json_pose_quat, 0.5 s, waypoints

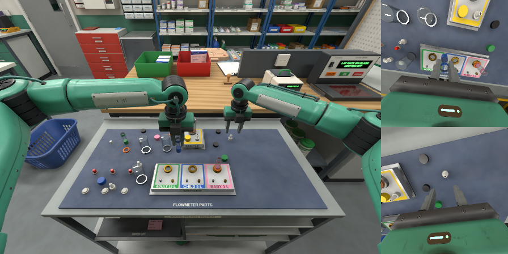R 664 -200 96, -2 1 -100, 0 -100 -1, 46. L 524 46 166, 1 0 -100, -1 -100 0, 19. Base. Head 0 41. Camera 140 0 577, 75 0 -66, 0 -100 0
{"right": {"position": [0.664, -0.200, 0.096], "rotation": [0.004, -1.000, 0.002, 0.009], "gripper": 0.046}, "left": {"position": [0.524, 0.046, 0.166], "rotation": [0.002, -1.000, 0.003, -0.004], "gripper": 0.019}, "base": [0.000, 0.000, 0.000], "head": [0.001, 0.717]}

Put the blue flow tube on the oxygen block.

{"right": {"position": [0.683, -0.210, 0.064], "rotation": [0.003, -1.000, 0.001, 0.005]}, "left": {"position": [0.487, -0.009, 0.132], "rotation": [0.000, -1.000, 0.004, -0.002], "gripper": 0.015}}
